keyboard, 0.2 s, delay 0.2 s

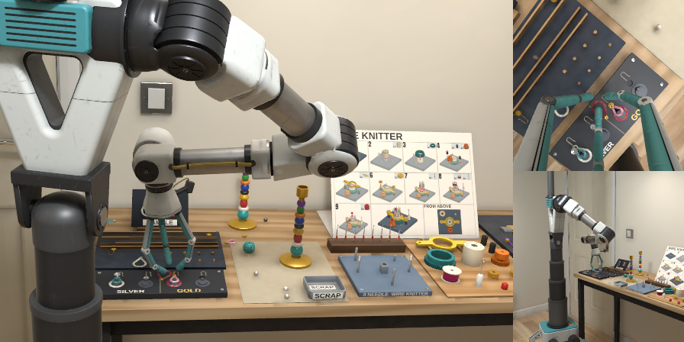R -150 690 1275, 12 99 12, 30 8 -95, 25, tips 0 -19 199, 17 10 200, -17 9 199. Base. Camera 720, 2 33 94, 100 -7 0

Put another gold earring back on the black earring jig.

> a7 w5
